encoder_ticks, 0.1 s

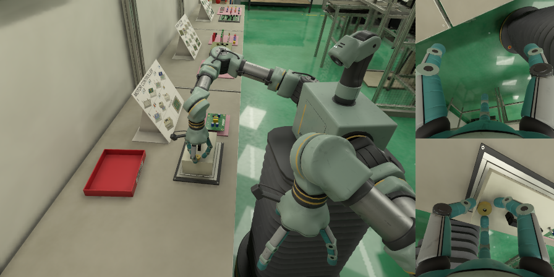R joints 104 29 -110 105 -107 89 -26, 479 -120 109, 0 0 -100, -31 -95 0, 38, tips 0 -27 146, 24 14 147, -24 13 147. L joints 149 77 -113 122 -119 147 -101, 299 397 311, 0 0 -100, 0 -100 0, 142, tips 0 82 147, 71 -41 147, -71 -41 147. Torso joints 357. Base. Camera 504 694 823, -7 -79 -61, -100 7 1
3235,2378,802,3240,830,3064,1757,38,0,-27,146,24,14,147,-24,13,147,3738,2922,766,3432,690,3720,897,142,0,82,147,71,-41,147,-71,-41,147,357,0,0,2048

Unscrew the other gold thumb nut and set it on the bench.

3213,2384,835,3244,795,3099,2150,38,0,-27,146,23,13,146,-23,13,146,3739,2922,766,3432,690,3720,897,142,0,82,147,71,-41,147,-71,-41,147,357,0,0,2048
